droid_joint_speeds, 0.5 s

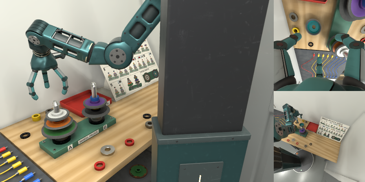R joints -82 30 81 -33 -89 -127, 211 479 176, -1 -1 -100, -93 -37 1, 103, tips 0 -64 153, 50 29 153, -50 29 153. Torso joints 837. Base. Camera -628 198 541, 91 -6 -41, -7 -100 -1

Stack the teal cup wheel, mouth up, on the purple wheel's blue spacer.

[0.12, 0.08, -0.77, -0.05, 0.64, 0.29, 0.27, 0.000, 0.004, 0.001, 0.004, 0.003, 0.000, -0.003, 0.002, 0.000, 0.000, 0.000, 0.000, 0.000]
